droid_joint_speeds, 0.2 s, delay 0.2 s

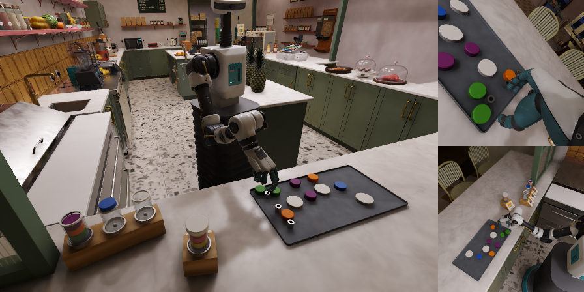R joints 27 5 100 8 -90 -2, 555 -253 83, 0 0 -100, 100 7 0, 54, tips 15 12 124, 24 82 125, 6 82 125, -10 40 66, -21 39 60. Torso joints 429. Base. Camera 984 -727 580, -73 49 -48, 57 82 -2

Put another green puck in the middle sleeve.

[0.00, -0.23, -0.09, -0.19, 0.08, -0.08, 0.44, 0.000, 0.000, 0.000, 0.000, 0.000, 0.000, 0.000, 0.000, 0.000, 0.000, 0.000, 0.000, 0.000, 0.000, 0.000, 0.000, 0.000, 0.000, 0.00]
